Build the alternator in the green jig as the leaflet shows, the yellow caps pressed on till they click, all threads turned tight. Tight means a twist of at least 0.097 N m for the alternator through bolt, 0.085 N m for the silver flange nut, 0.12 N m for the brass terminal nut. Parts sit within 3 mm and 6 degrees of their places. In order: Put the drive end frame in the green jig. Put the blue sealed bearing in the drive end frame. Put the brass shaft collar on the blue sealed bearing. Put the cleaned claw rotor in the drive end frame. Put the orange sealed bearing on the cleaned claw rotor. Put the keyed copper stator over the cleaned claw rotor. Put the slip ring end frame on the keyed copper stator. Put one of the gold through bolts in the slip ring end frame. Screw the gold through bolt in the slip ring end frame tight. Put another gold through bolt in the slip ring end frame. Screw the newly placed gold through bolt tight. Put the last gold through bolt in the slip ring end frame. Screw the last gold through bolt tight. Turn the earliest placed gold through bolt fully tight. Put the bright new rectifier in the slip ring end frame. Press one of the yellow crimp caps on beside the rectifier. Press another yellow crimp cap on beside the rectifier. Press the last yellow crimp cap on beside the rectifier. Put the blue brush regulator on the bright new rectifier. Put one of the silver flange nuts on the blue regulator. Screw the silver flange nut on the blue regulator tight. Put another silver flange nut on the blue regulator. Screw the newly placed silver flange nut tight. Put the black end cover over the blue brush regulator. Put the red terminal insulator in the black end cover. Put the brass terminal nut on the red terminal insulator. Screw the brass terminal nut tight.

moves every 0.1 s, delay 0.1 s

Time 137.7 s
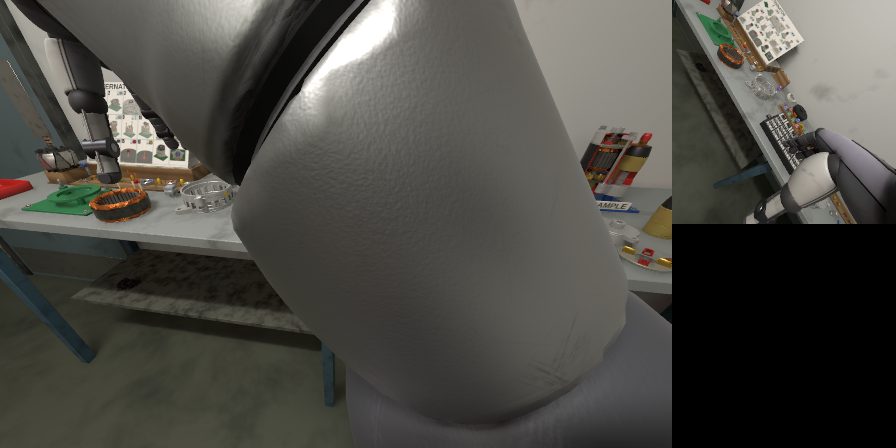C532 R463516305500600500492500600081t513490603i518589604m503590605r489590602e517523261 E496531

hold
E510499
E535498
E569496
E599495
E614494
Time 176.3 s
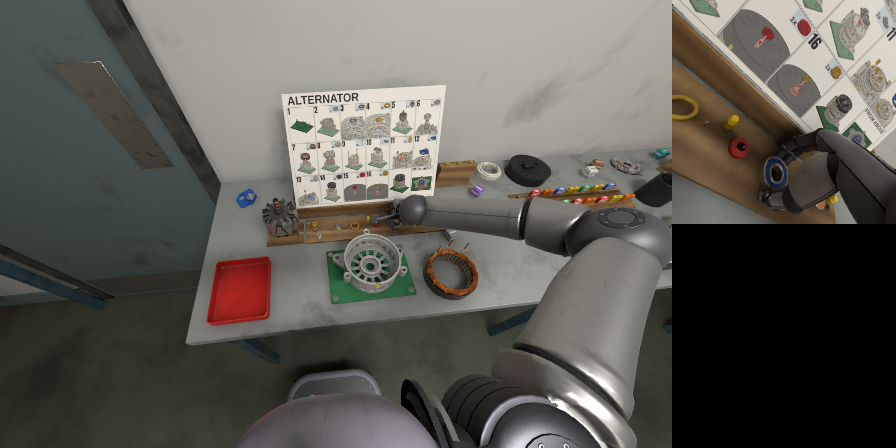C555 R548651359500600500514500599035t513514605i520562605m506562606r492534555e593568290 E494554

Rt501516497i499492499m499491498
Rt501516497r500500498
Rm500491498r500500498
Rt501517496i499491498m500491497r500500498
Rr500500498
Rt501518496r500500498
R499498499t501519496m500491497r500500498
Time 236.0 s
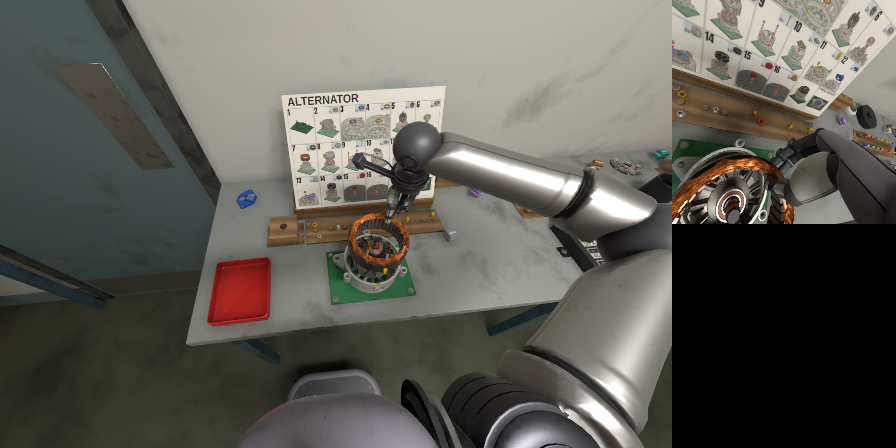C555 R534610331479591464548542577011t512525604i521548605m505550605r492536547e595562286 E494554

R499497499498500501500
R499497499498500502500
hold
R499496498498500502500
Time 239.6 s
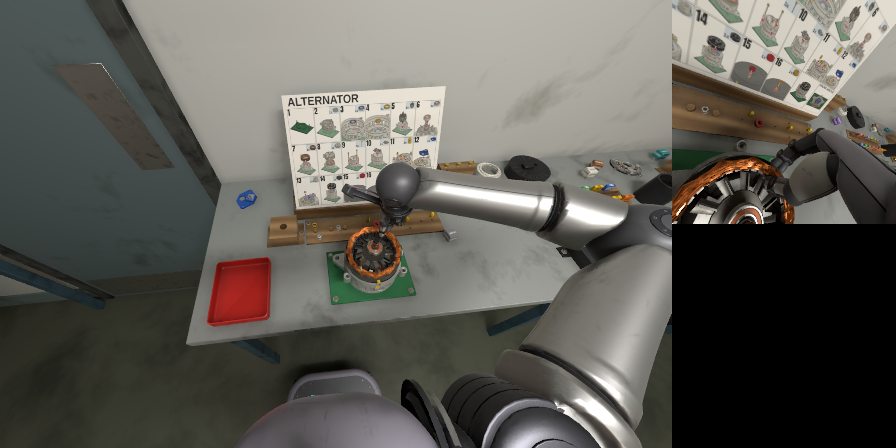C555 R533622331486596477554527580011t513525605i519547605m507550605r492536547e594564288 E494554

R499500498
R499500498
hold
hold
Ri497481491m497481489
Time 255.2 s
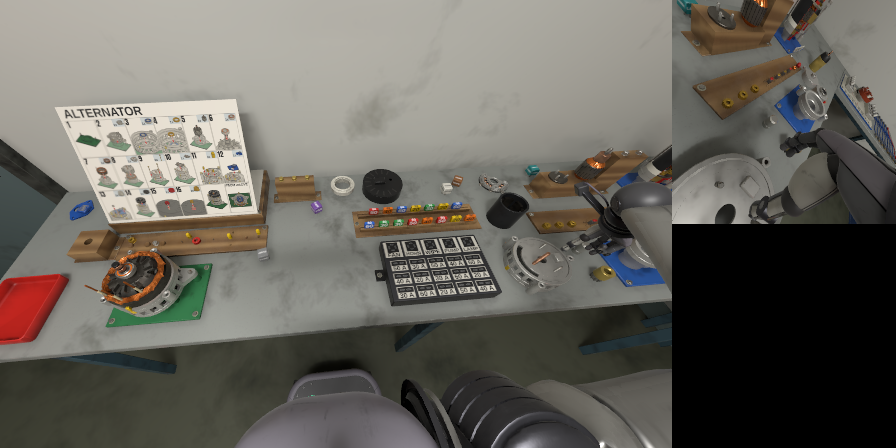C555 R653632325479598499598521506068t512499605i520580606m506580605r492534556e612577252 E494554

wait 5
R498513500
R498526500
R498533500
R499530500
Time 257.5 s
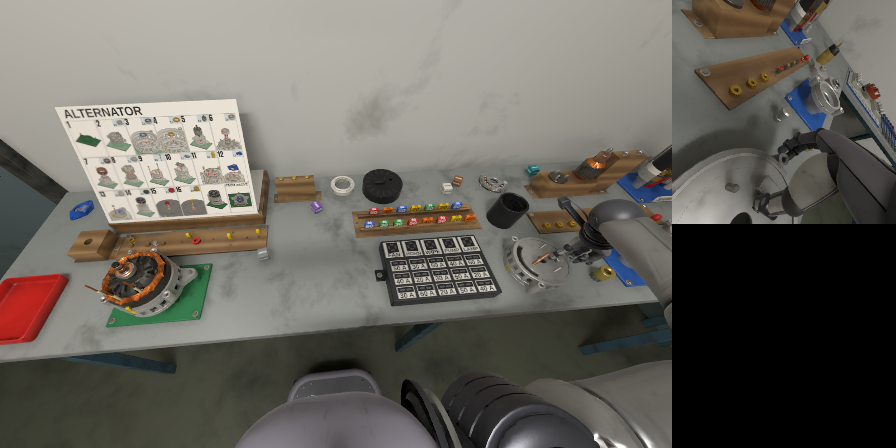C555 R652643325480598499598520506054t512506605i520571606m505573605r492534555e612577254 E494554

hold
Rt504542486i497478496m500476493r500500498
Rr500500498
Rm500475493r500500498
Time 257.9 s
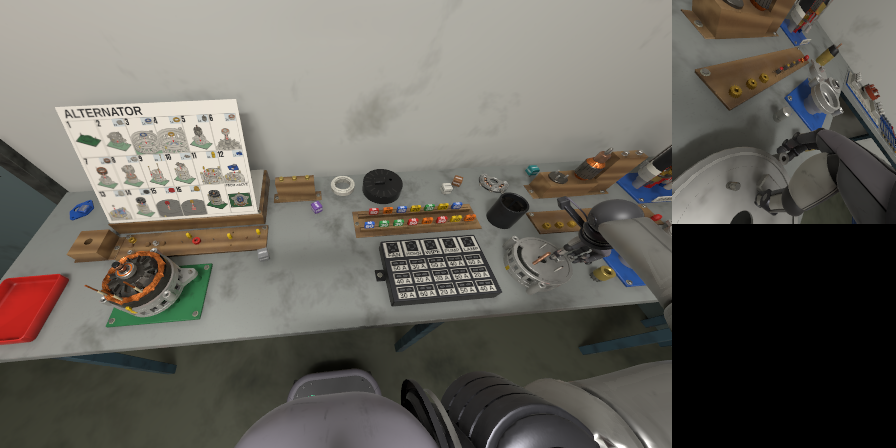C555 R652643325480598499598520506049t513509605i521570605m504572605r492534552e612577254 E494554

hold
Ri497485497m502472492r500500498
Rt502536489i498493499
Rt500528493i498498500m503475494r500501498
R499497499t500527493m504476494r500501498
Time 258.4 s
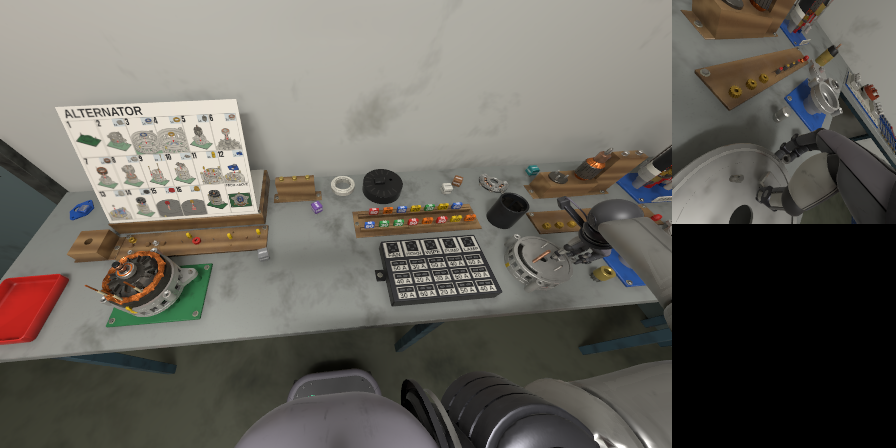C555 R652643325481598499598519506043t514512604i520560605m502574605r492534549e612577254 E494554

R499491499t500529493i498496499m504475494
R499483500t499527494i498497499m503476494r500501499
R498472500500499501500t500531492i497494499m503473493r500501499
R495462501t502534489i497492498m502471491
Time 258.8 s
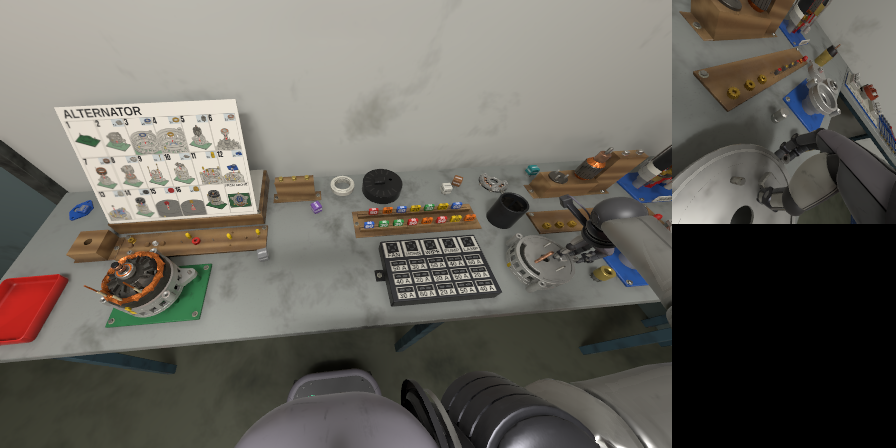C555 R652641325480598498598520506043t512512605i521561605m503575606r492535548e612577253 E494554

R490453502500498501500t502538487i497490498m502469491
R480451506500497501500m502469490
R467454510500495501500
R455462514500493500500
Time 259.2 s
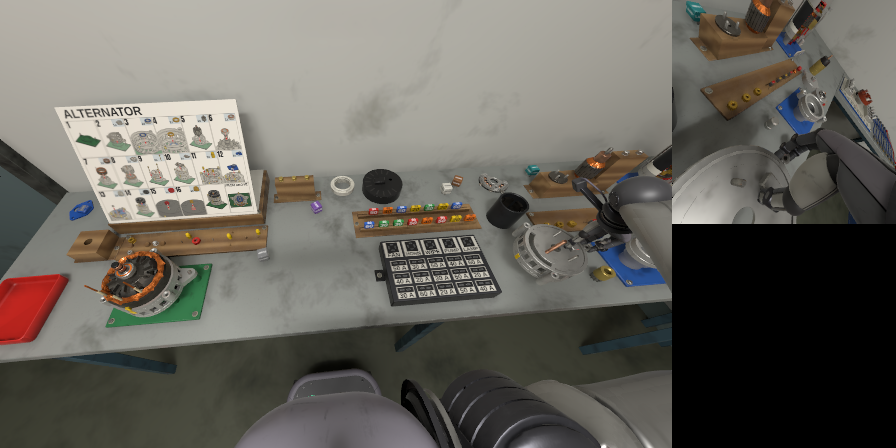C555 R649627326480598498598520508043t511512605i521560605m503575606r492536547e612577252 E494554

R446470517500492500500
R441477518500491501500
R440482519500491501500
R439484519500491501500
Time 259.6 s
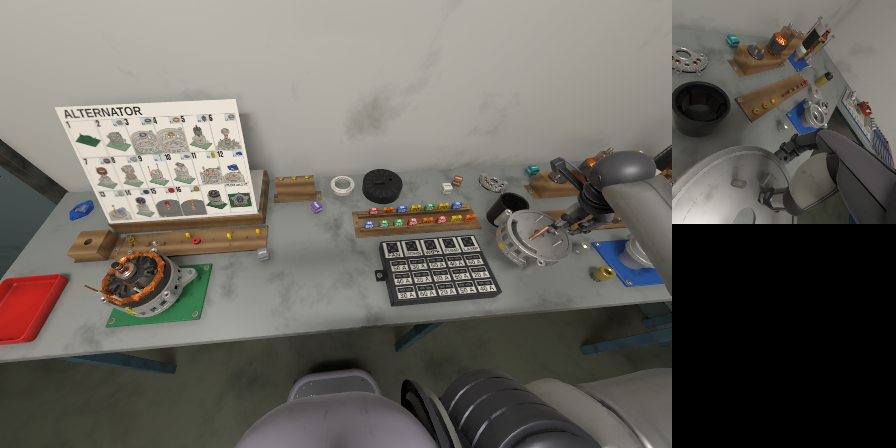C555 R632618331481598496597520517043t511512605i521560605m503575606r492536547e612576252 E494554

R439484519500491501500
R439485519500491501500
R439486519500490501500t505538487
R439489519500490501500
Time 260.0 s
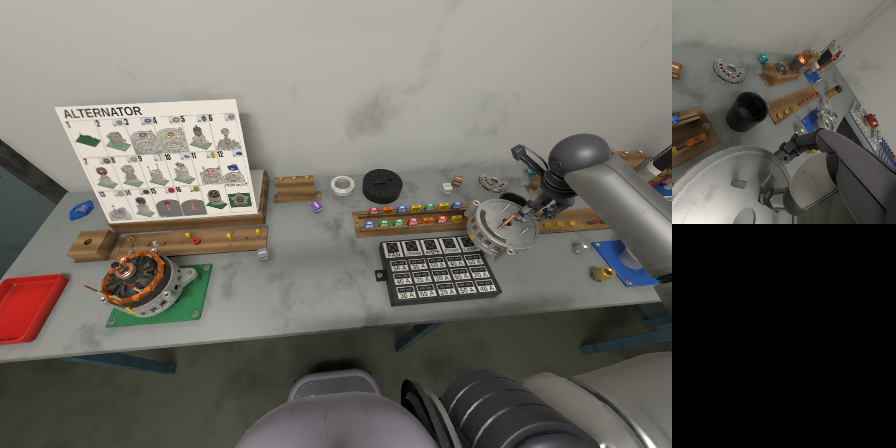C555 R613614338481598495594520527043t511512605i521560605m503575606r492536547e611573257 E494554

R438492519499490501500
R439494518499491501500e488487530
R440496518500491501500
R444497517500492501500
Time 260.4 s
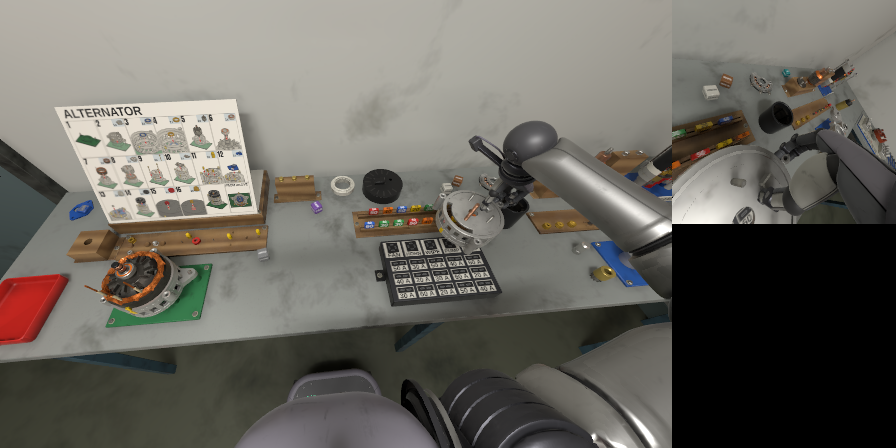C555 R594612344482598492591520537043t511512605i521560605m503575606r492536547e608567266 E494554

R450498515500492501500
R458498512500494501500
R466498510500495501500i496490498
R476497507
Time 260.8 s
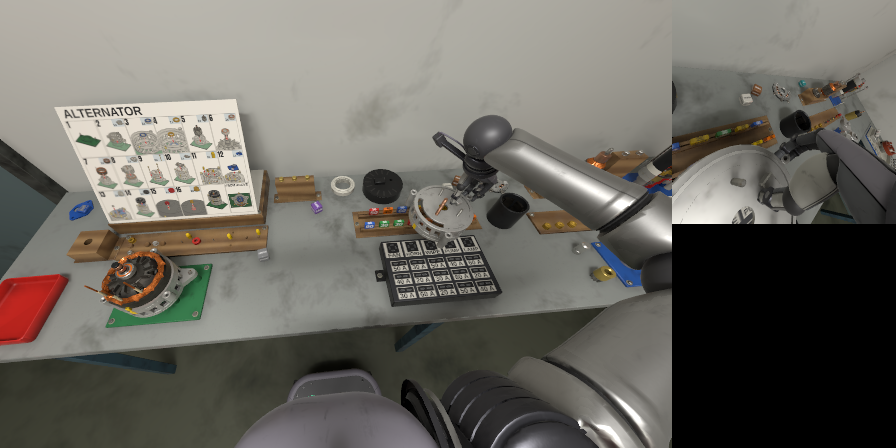C555 R578612349483598491587520544043t511512605i521560605m503575606r492536547e603564275 E494554

R486497503500498501500
hold
hold
hold
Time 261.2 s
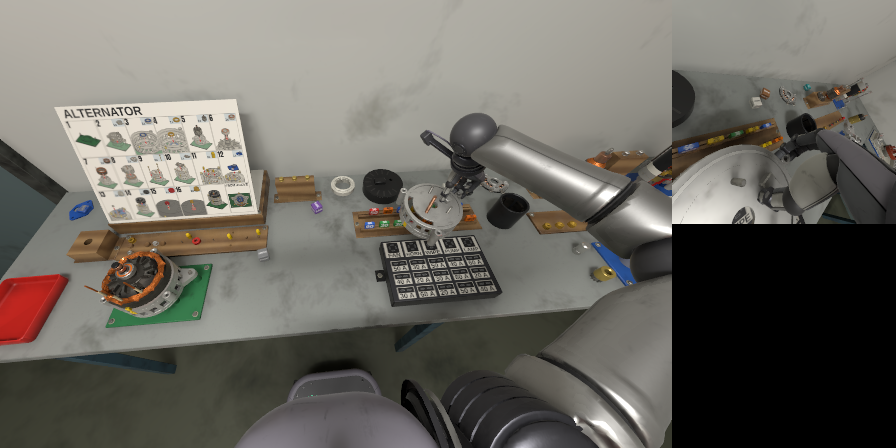C555 R573612350482598490586520546043t511512605i521560605m502575606r492536547e601562278 E494554

hold
hold
hold
R499497498
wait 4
B500501505
B500502515
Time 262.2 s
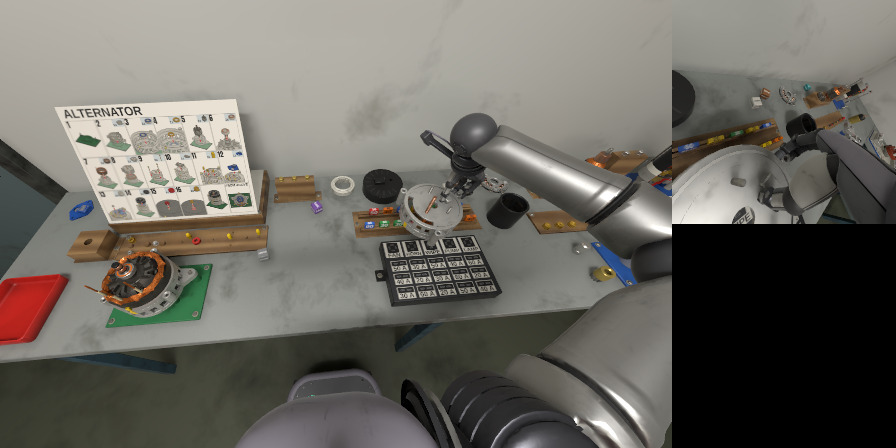C555 R573612350482598490586520546043t511512605i521560605m502575606r492536547e601562278 E494554

B500502527
B500503538
Ri496489497m503469490 B500504548
B500506557
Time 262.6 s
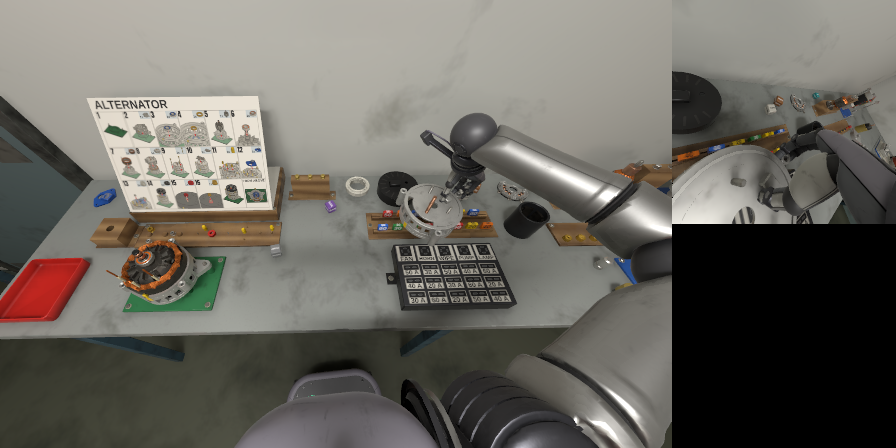C555 R573612350482598490586520546043t511512605i521560605m503575606r492536547e602562277 E494554

B500506565
B500507571
B499507577
B499508582
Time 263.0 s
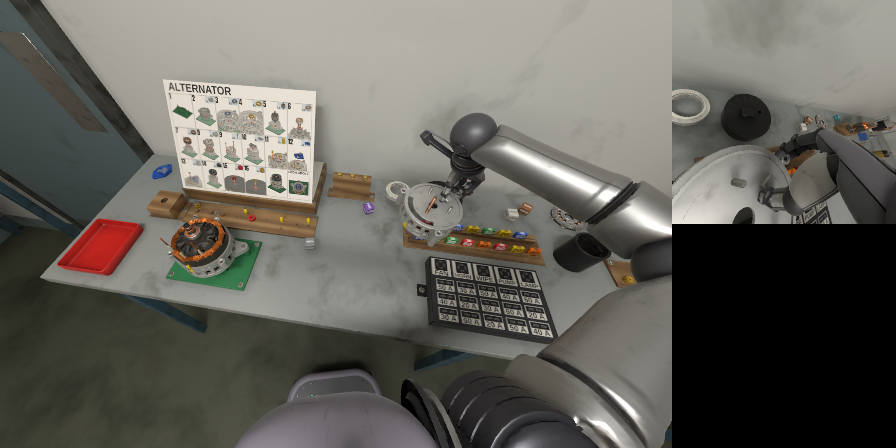C555 R573612350482598490586520546043t511512605i521560605m503575606r492536547e603562276 E494554

B499508585
B500508585
B500507584
B500507582
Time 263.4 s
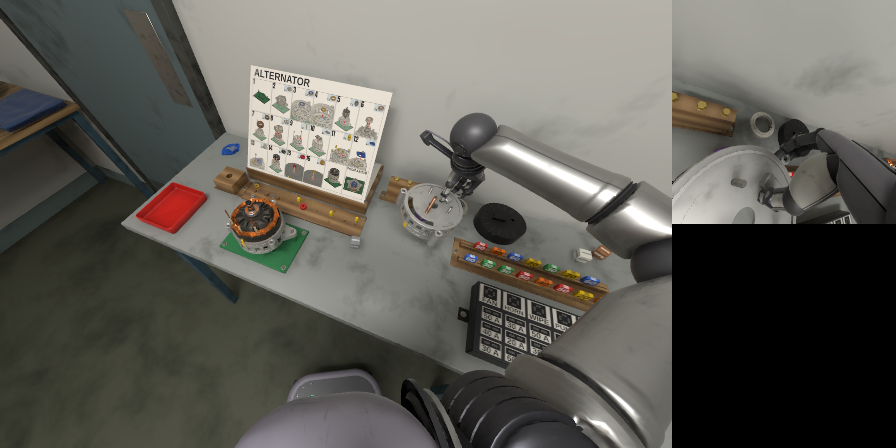C555 R573612350483598490586520546043t511512605i521560605m503575606r492536547e603562275 E494554

B499507579
B500507574
B500506567
B500505559
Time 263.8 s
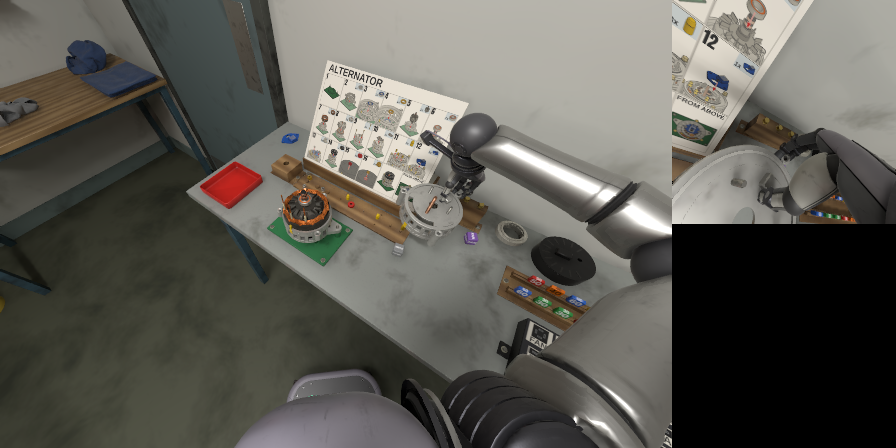C555 R573612350483598490586520546043t511512605i521560605m503575606r492536547e603562276 E494554

B499505550
B500504540
B500503529
B500501518
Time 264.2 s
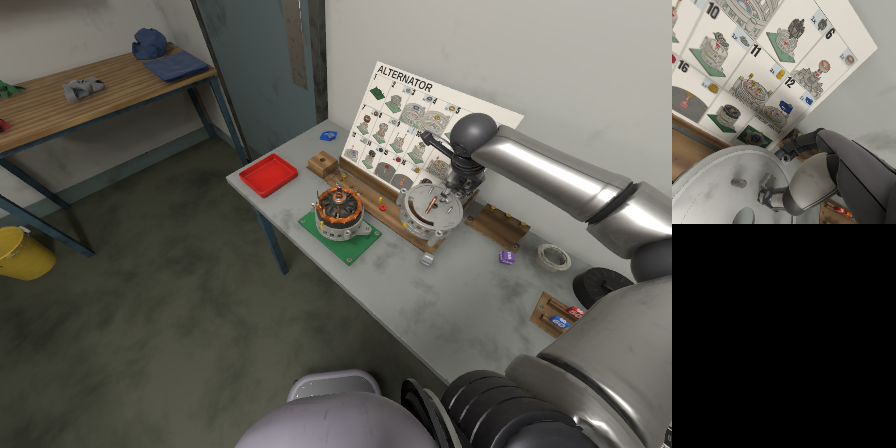C555 R574612350483598490586520546043t511512605i521560605m503575606r492536547e602562277 E494554

hold
hold
hold
hold
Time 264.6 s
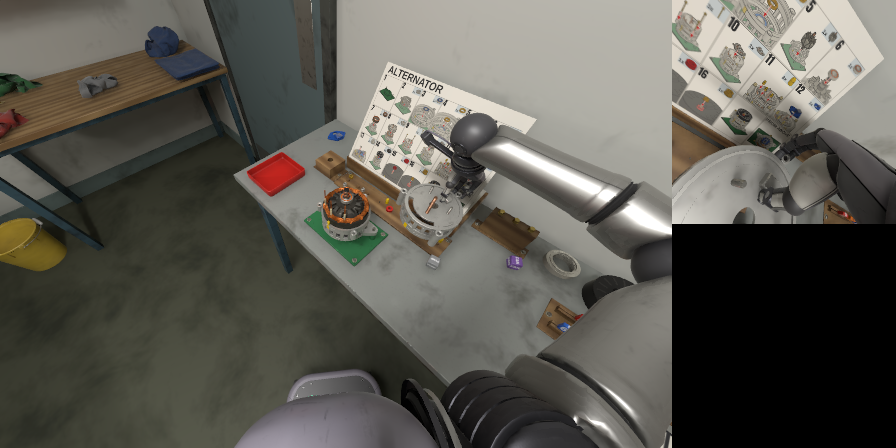C555 R573612350482598490586520546043t511512605i521560605m503575606r492536547e601562278 E494554

hold
R493495501500499501500
R487491503500498501500
R477486506500497501500
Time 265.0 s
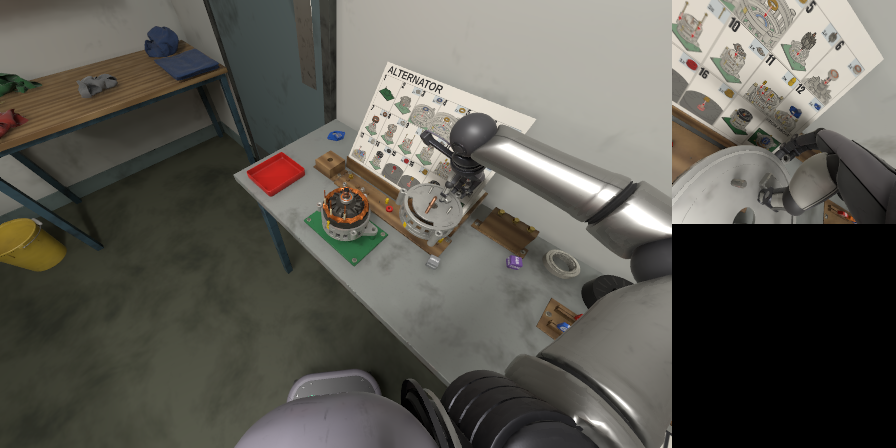C555 R573612350482598490586520547043t511512605i521560605m503575606r492536547e601562278 E494554

R469482509500496500500
R459477512500494500500
R452473514500493500500
R446471516500492501500e469484528
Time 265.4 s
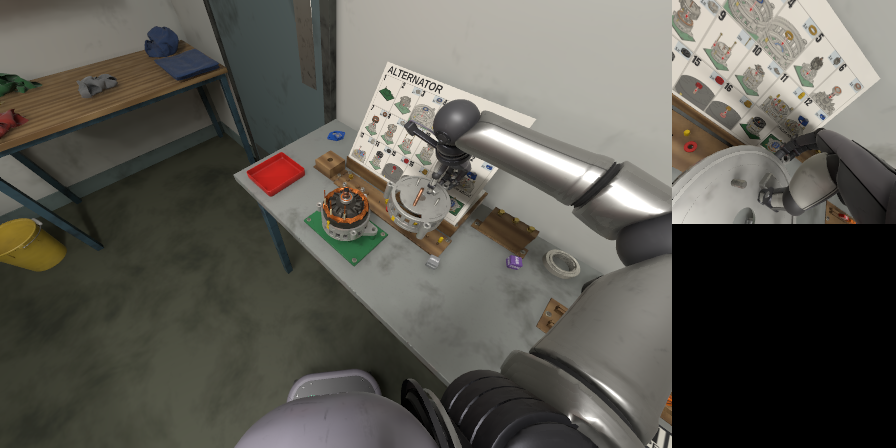C555 R563606353483598490584520551043t511512605i521560605m503575606r492536547e597559283 E494554

R444471516500491501500
R442474517499491501500
R441478517499491500500
R441484517500491500500
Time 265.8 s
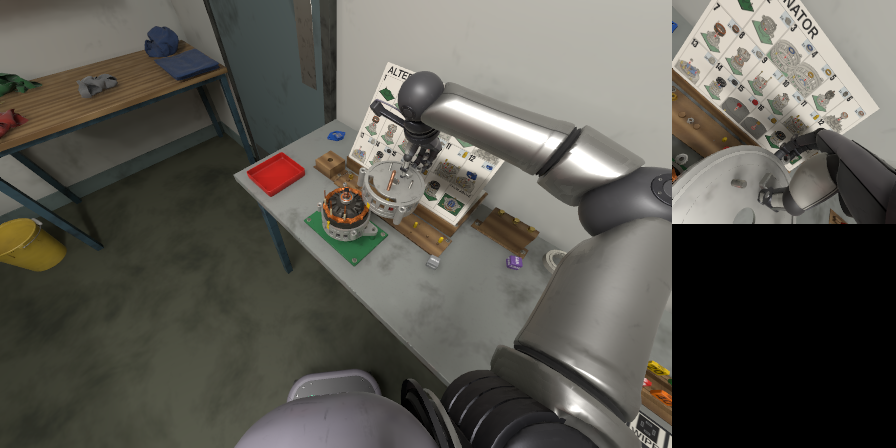C555 R545598359484598488578520559043t511512605i521560605m503575606r492536547e586554292 E494554

R443490516500491500500e458495523
R449494514500492501500
R457497512500494501500
R468501509500495501500
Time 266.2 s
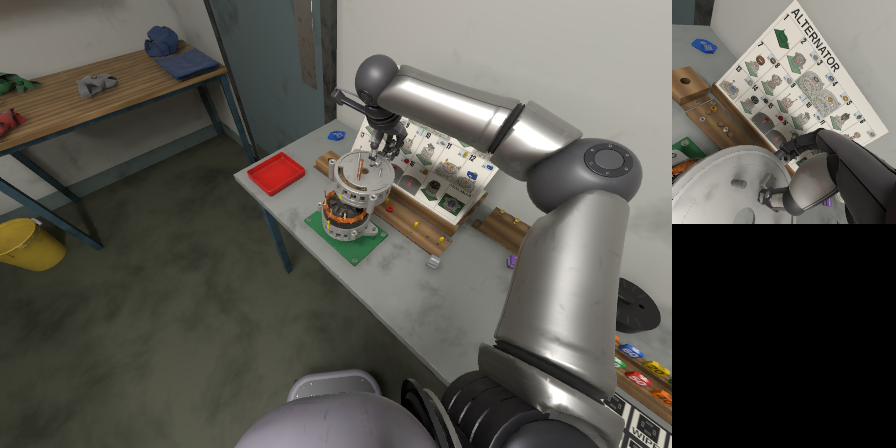C555 R528595364486598486573520566043t511512605i521560605m503575606r492536547e572551300 E494554

R477505505
hold
R494502500
hold
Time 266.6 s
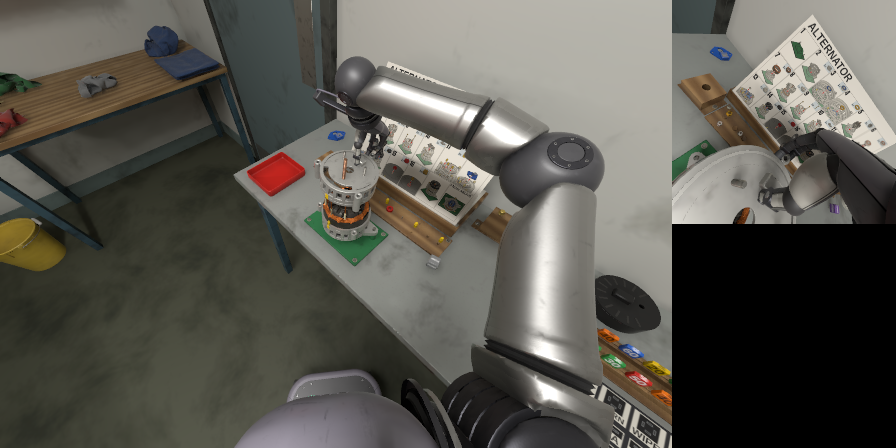C555 R521597366486598486570520568043t511512605i521560605m503575606r492536547e565551303 E494554

Rt506538486m503470490
hold
Rm503471491
R499498498499499500500m502472492
R498499498498499498500
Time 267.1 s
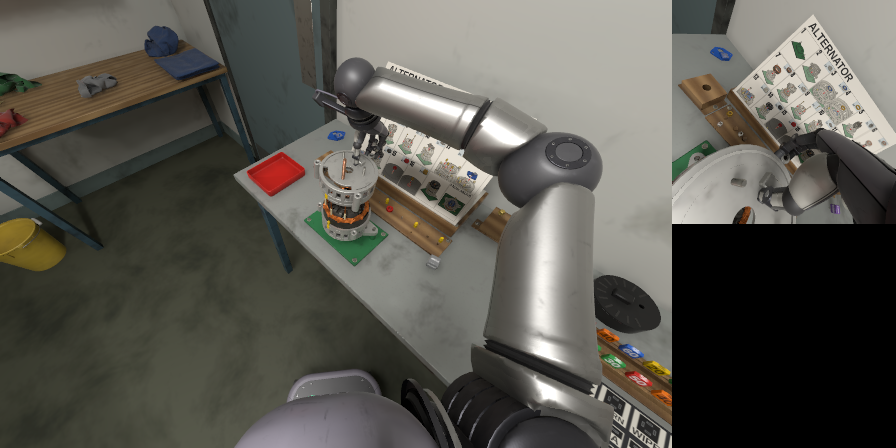C555 R521597367486598486570520568043t512513605i521561605m504576605r492536547e565551303 E494554

R497501497496498497500t505537487i495488497m502470491
R496504497496498496500m502469490
R496508497496499497500
R498514498t504537487m502470491
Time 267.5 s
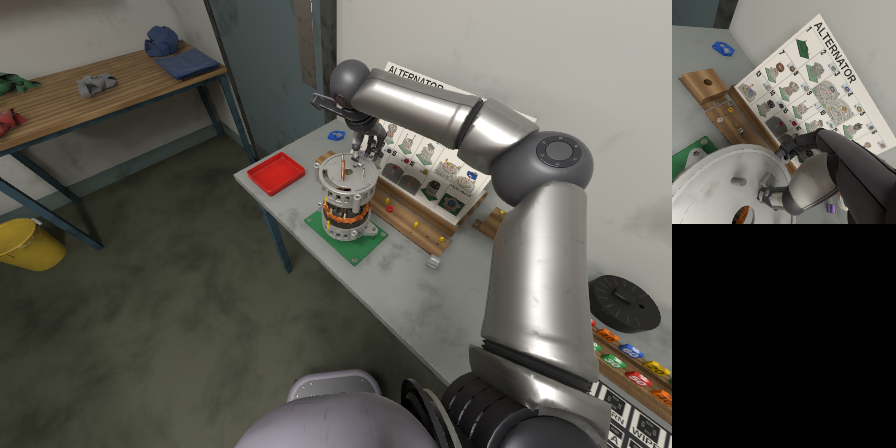C555 R520599366490598483570519569043t512513605i521561605m504576605r492536547e563551303 E494554

R499518498
R499520499e502511503
R499518499e502511503
R499516498e502510503
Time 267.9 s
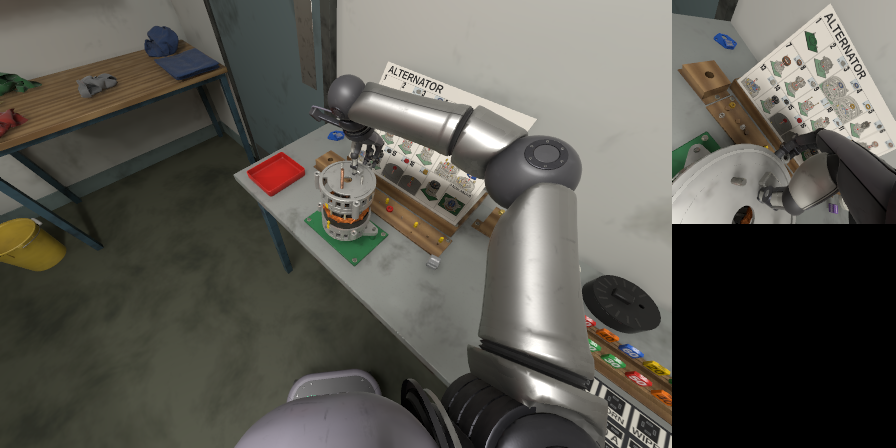C555 R520605366491598481570519569043t512513605i521561605m504576605r492536547e562553304 E494554

R499511498
R499506498
hold
hold
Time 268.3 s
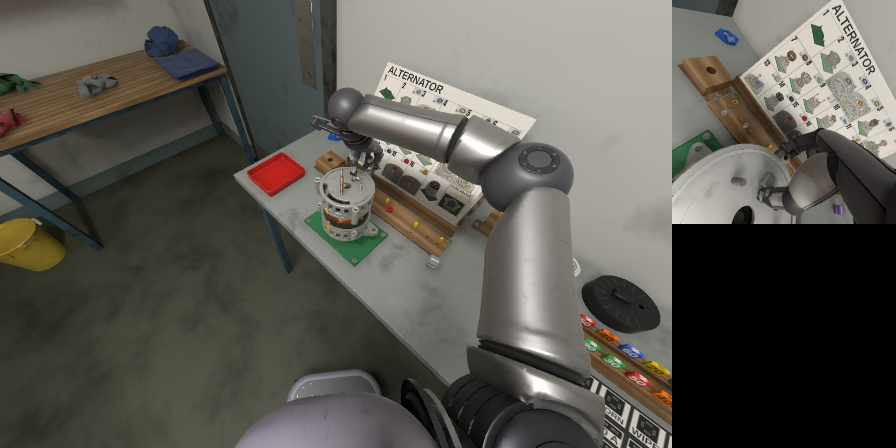C555 R520609366491598481570519569043t512513605i521561605m504576605r492536547e563556305 E494554

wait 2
R500499498499499500500
R500501497499498501500
R500503497
R499504498
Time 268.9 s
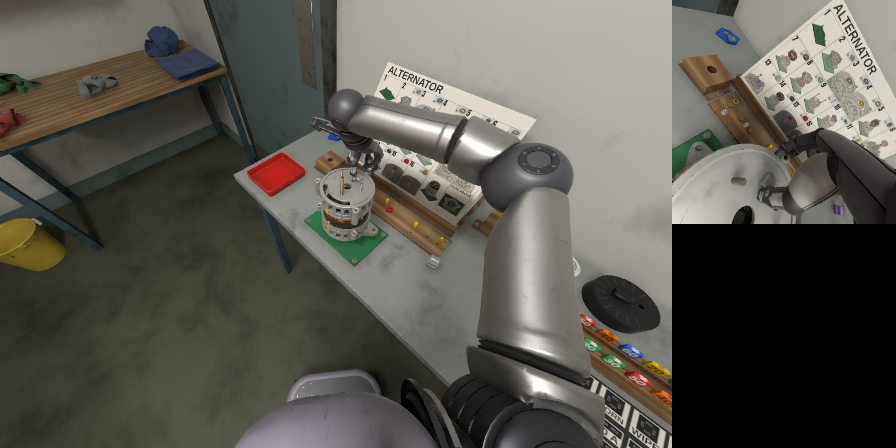C555 R520610366491598481569520569043t512513605i521561605m504576605r492536547e563556305 E494554

R499505499
R499505499
R499505499
R499504498
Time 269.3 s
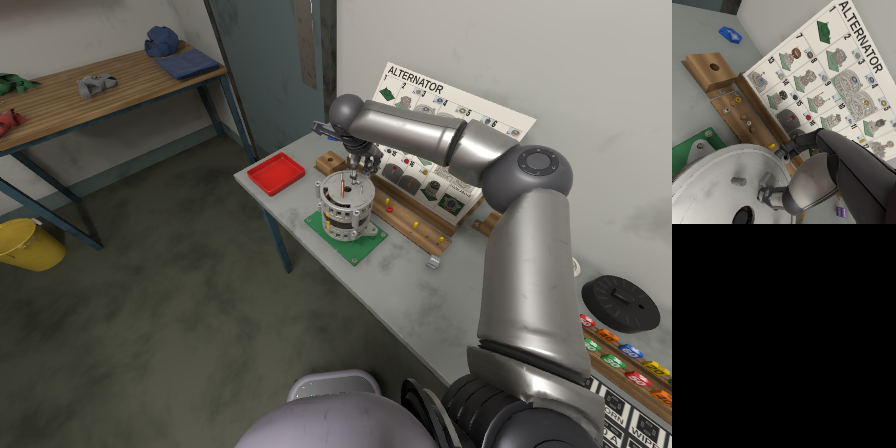C555 R520612366491598481569520570043t512513605i521561605m504576605r492536547e563557305 E494554

R499504498
R499504498
R499504499
R499504499
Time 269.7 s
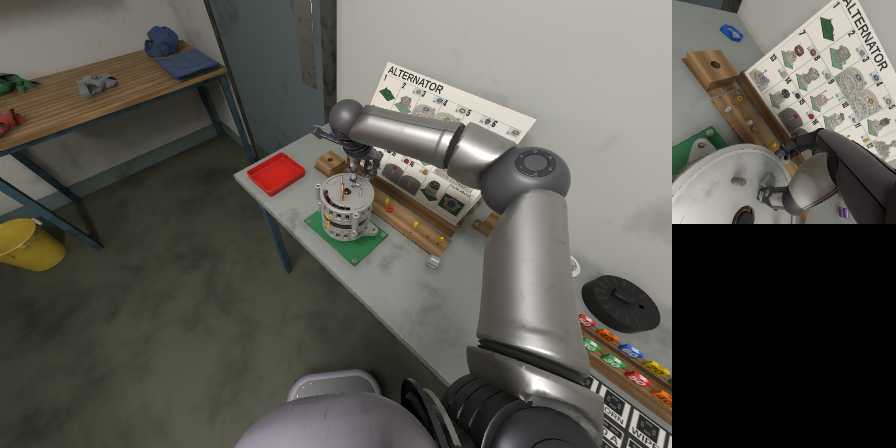C555 R520614366491598481569520570043t512513605i521561605m504576605r492536547e563558305 E494554

R499504499
R500505499
R499505498
R499505498
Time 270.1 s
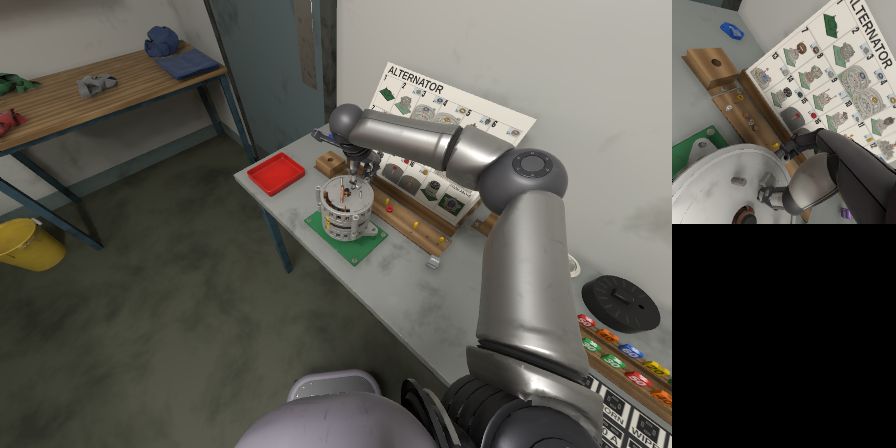C555 R520616366491598481569520570043t512513605i521561605m504576605r492536547e563559306 E494554

hold
hold
hold
R499498499
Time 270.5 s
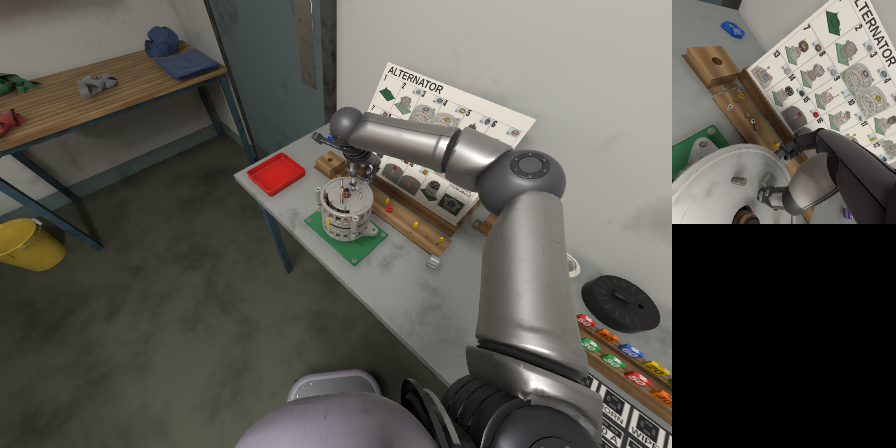C555 R520618366491598481569520570043t513513605i521561605m504576605r492536547e563559306 E494554

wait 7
Rt503535488i496488497
R499500498500500500500t501518497i498495499m501485498
R500501498t500499500i500501500m500500501
Rt500498500i500502500m500502500
R500501498500500499500t500497500i500503500m501503500
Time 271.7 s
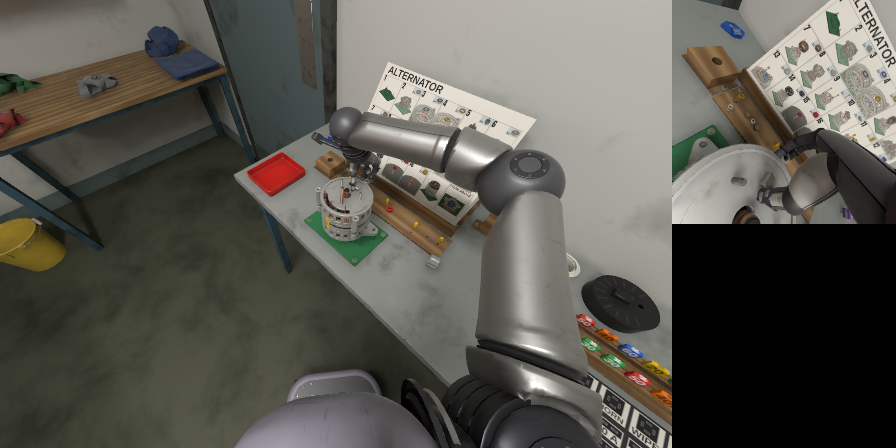C555 R520618366491598481569520570044t512512605i522561605m503576606r492536547e563559306 E494554

Rt500497499i500504500m501503499
Rt500489499i499512500m501508500r500499502
R499500499500500500500t500487499i499518500m501511500r500499504
Rt500491500i498518499m501507500r500500505
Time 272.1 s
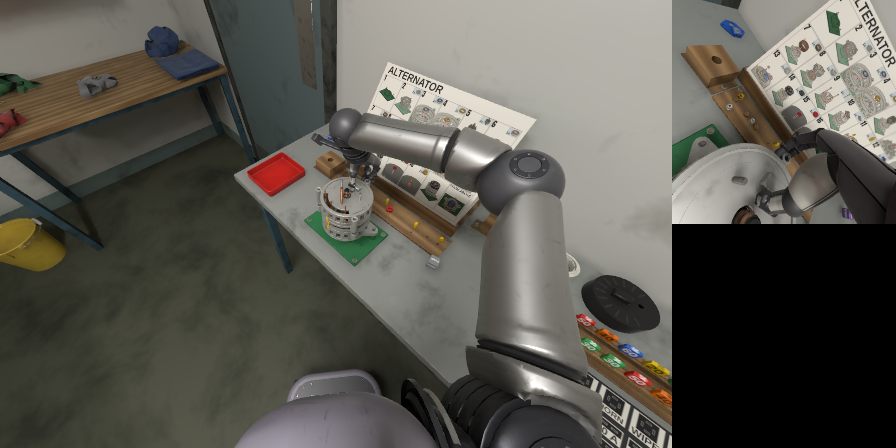C555 R520618366492598481569520570054t512507604i522566605m504581605r492536547e563559306 E494554

Rt500498500i498509499m501500499r500499505
Ri499500500m501495499r500499504
Ri500496501m500494500r500499503
Rt500499500m500494500
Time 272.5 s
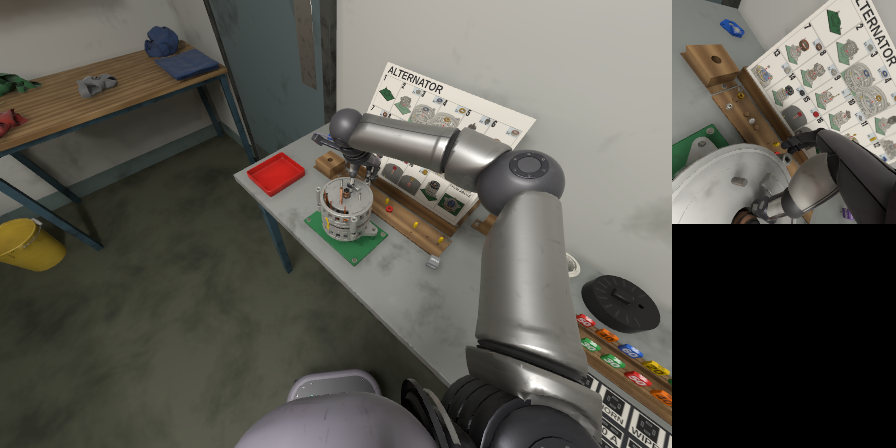C555 R520618366491598481569520570070t512501604i520582604m505586605r492534553e563559306 E494554

Rm500494500r500500501
R500499499i500499500r500500501
R500499500
Rt501499500
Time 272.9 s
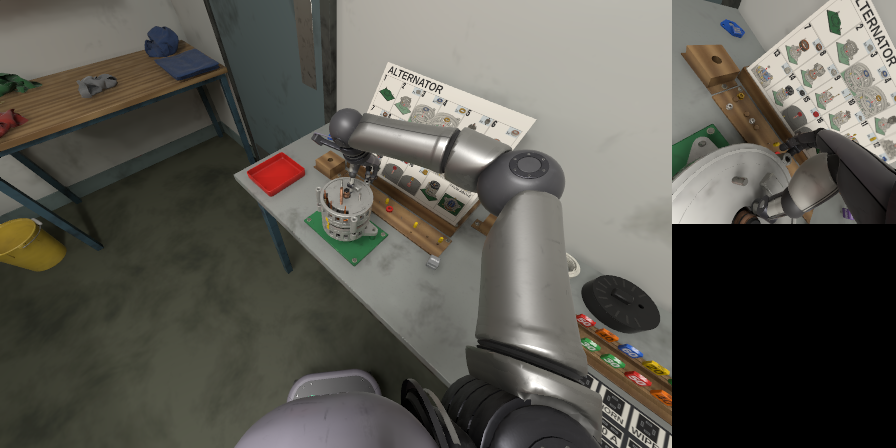C555 R520618366491598481569520570065t512501604i520578605m505579605r492534555e563559306 E494554

R500490500
R499477499
R499464499
R499459498
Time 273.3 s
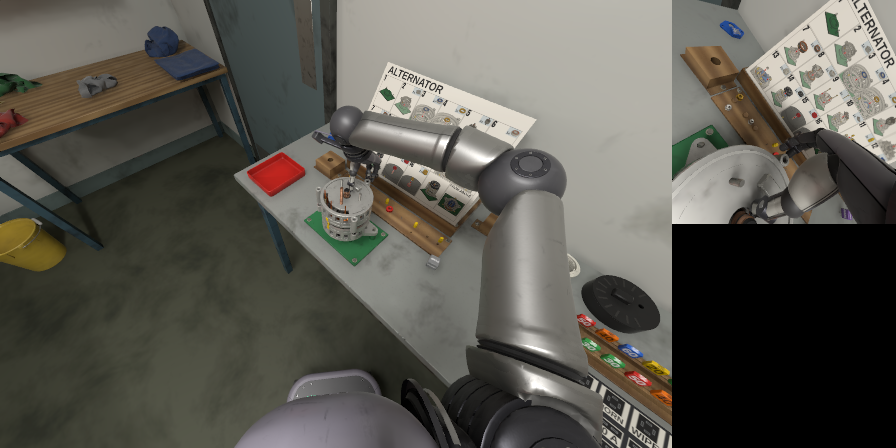C555 R520616366491598481569520570065t513500604i520578605m505578605r492534555e563558306 E494554

R499466498t499501500e499488497
R499479499
R499491499
hold
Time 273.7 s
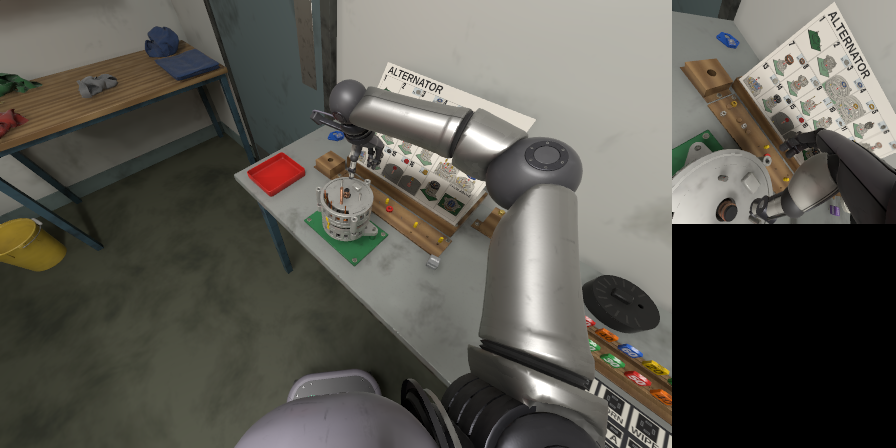C555 R520605366491598481569520570064t513501604i520578605m505578605r492534555e563554305 E494554

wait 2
Rt500499500i499501500m500498500
Rt500497500i498504500m499488498
Rt500493500i495508500m499471485
Rt500490499i494510499m500462466
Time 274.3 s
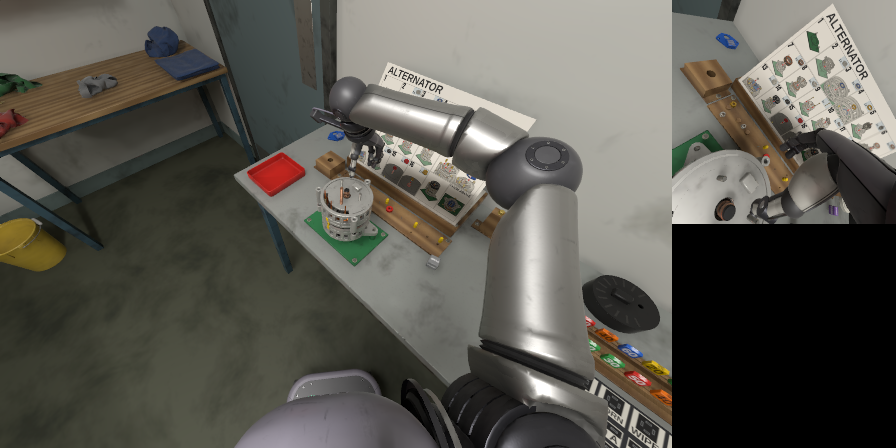C555 R520605366491598481569520570064t512500604i519579605m505575605r492534555e563554305 E494554

Rt501491499m501472462
Rm501487473
hold
Rm500499496
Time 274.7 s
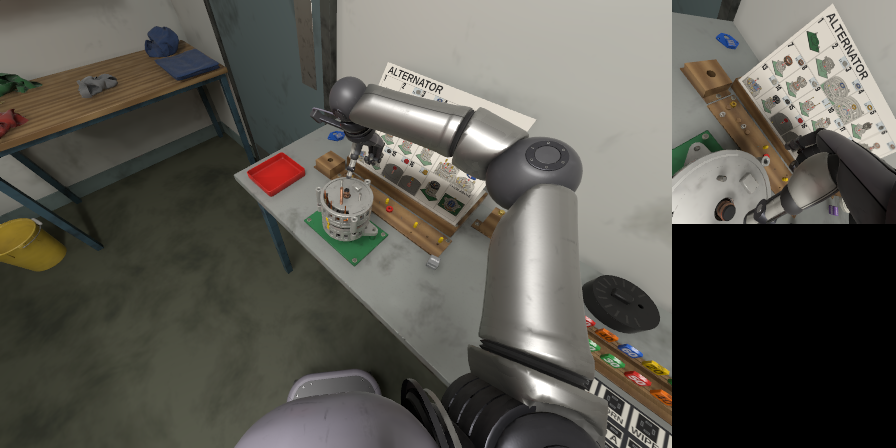C555 R520605366491598481569520570060t513490603i513587604m505537567r492534555e563554305 E494554

Rt500501500i500499500m500500498e500504499
R510499498501496500500t499508501i499492499
R528498496502491500500t499511497i499488492
R548497494503485500500t500514492i500489490
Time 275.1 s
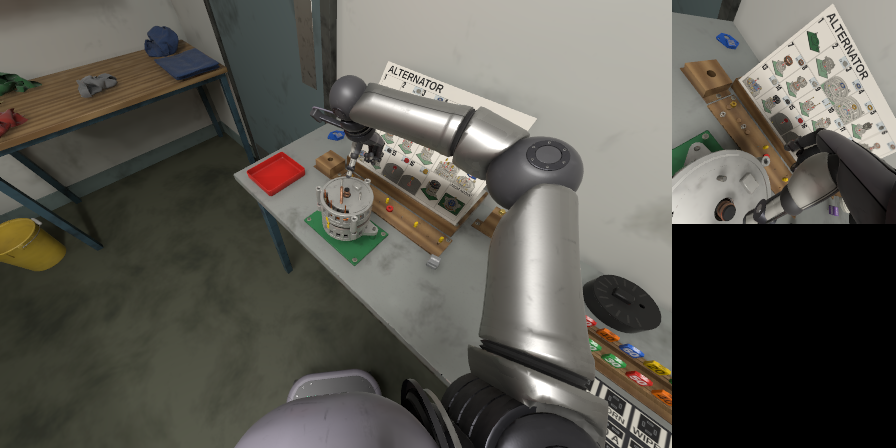C555 R521604366491598481568520570056t513491604i513584605m505537563r492534555e563553304 E494554

R561498491504481500500t500513487i500490487e560505471
R567498490504479500500t501511489i501490492e563510465
R569499490504479500500t501511493i501490496
R569498491504478500500t501511497i501491499
